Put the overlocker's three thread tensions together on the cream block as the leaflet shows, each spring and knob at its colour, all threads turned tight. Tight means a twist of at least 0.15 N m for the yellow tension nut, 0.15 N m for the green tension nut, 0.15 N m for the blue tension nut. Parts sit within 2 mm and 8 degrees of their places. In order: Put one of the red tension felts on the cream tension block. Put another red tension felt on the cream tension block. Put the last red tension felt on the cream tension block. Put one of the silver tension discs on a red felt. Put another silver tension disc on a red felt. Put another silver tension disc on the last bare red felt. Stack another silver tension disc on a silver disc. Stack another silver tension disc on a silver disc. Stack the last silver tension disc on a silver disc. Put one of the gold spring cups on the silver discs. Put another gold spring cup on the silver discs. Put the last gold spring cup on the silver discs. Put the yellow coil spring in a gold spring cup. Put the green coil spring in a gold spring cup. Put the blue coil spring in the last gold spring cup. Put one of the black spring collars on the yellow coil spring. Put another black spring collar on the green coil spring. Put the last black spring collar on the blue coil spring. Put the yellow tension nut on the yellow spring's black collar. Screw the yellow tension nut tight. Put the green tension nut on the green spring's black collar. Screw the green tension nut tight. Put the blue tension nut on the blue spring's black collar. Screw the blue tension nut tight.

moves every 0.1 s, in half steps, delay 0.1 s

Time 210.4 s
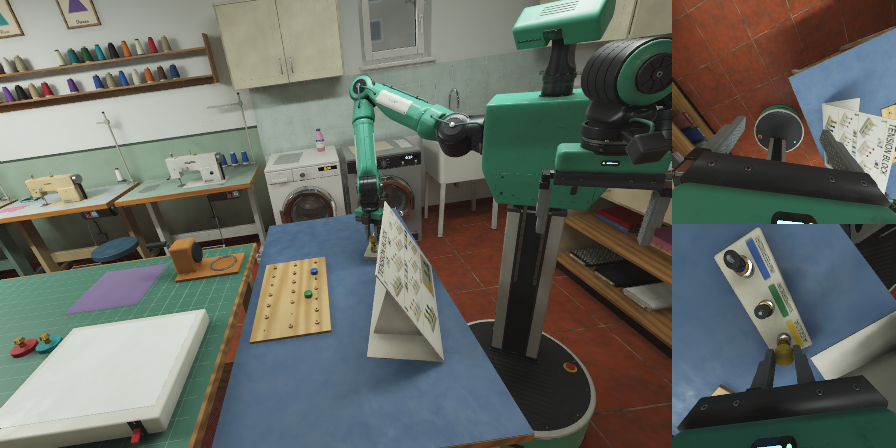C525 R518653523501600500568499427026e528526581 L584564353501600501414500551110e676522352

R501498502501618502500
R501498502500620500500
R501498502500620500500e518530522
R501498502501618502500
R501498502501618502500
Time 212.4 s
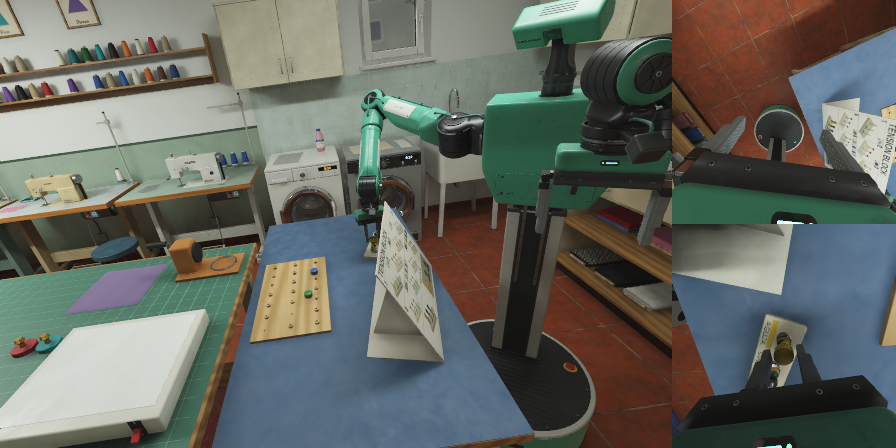C525 R517653523501600500403501477036e537537591 L584564353501600501414500551110e676522352

R503498501501386502500
R503498501500382500500
R503498501500382500500e477474478
R503498501500380500500
R503498501500382500500e481480481
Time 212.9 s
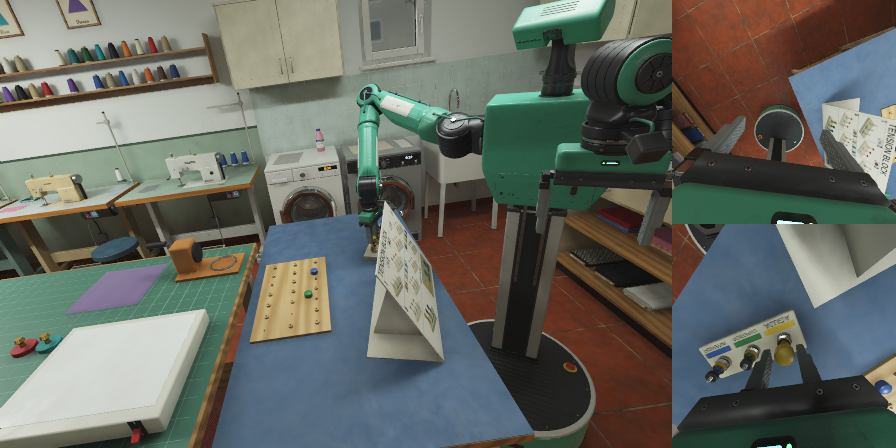C525 R517653523501600500469501405036e532530586 L584564353501600501414500551110e676522352

R503498501500382500500
R502498499498382501500
R502498499500380500500
R501498502500380500500e482480478
R501496502500382500500
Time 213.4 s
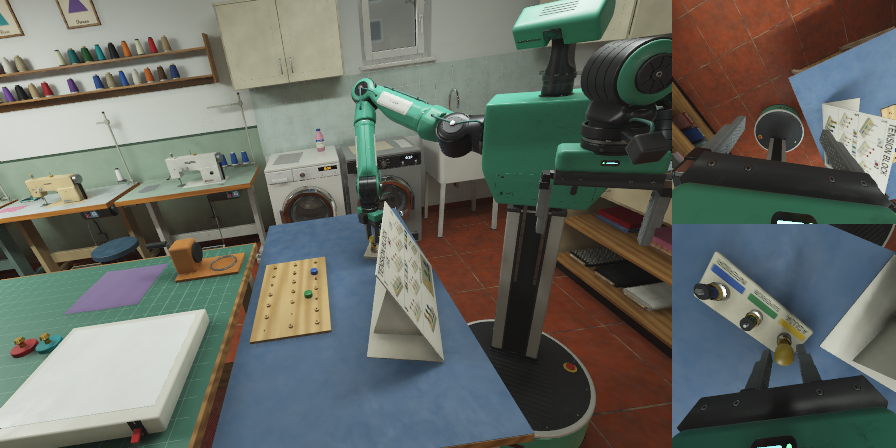C525 R518653523501600501569500428036e527525580 L584564353501600501414500551110e676522352

R503496501498382501500
R503498501500390500500
R503498501500428500500
hold
hold
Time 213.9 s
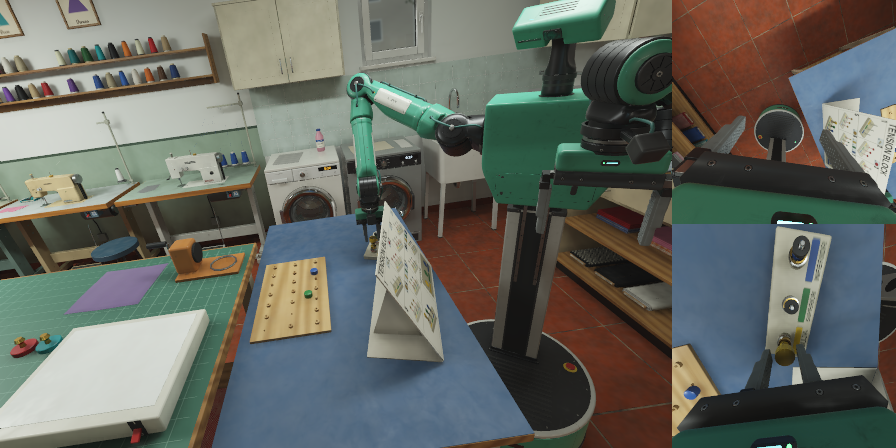C525 R517653523501600501600499504036e524520575 L584565353501600501414500551110e676522352

R503498501500500500500
hold
hold
R503498501500500500464
hold
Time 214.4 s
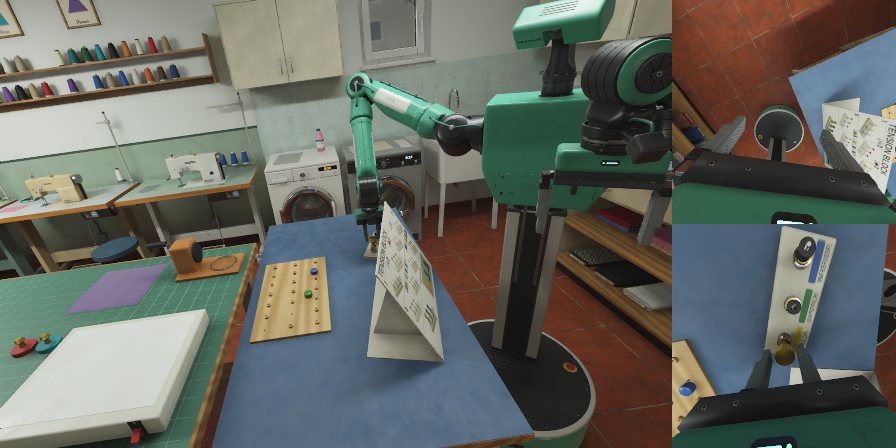C525 R518653523502600501600498505026e524520575 L584564353501600501414500551110e676522352

hold
hold
R500498500499508503500
R501498502499548503500
R501498502501592502500
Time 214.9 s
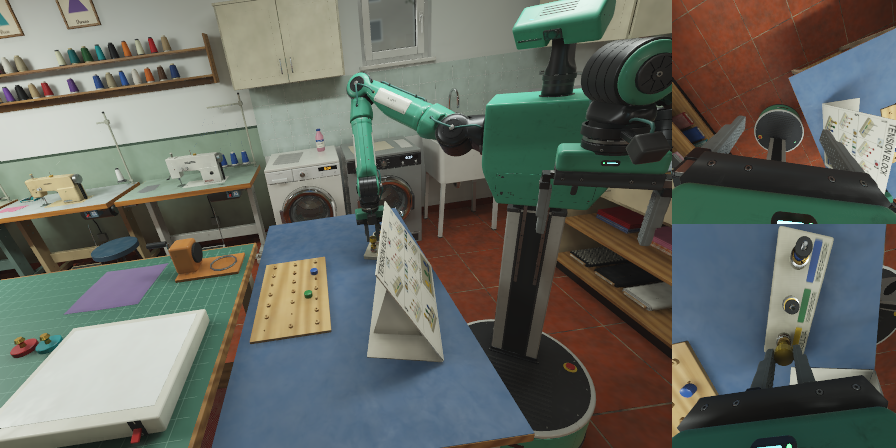C525 R518653523501600500600499491026e525521576 L584564353501600501414500551110e676522352

R501498502501614502500
R501498502501618502500
R501498502501620502500e519528528
R501498502501620502500
R501498502501618502500
